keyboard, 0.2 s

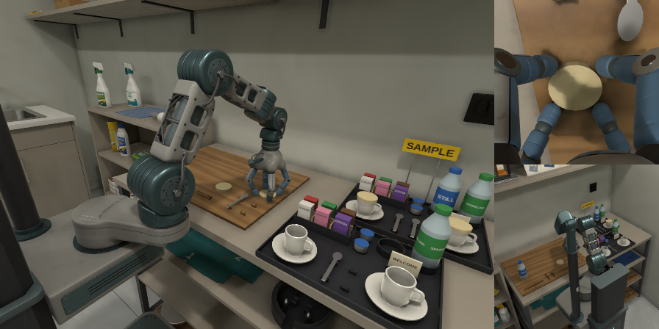R 84 430 782, 0 100 0, -8 0 100, 62, tips 0 -40 158, 40 0 157, 0 41 157, -41 0 157. Base. Camera 1319, 1 39 92, 100 -3 0

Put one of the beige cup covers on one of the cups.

> x9 thumb 0 4 0 index -4 0 0 middle 0 -3 0 ring 4 0 0
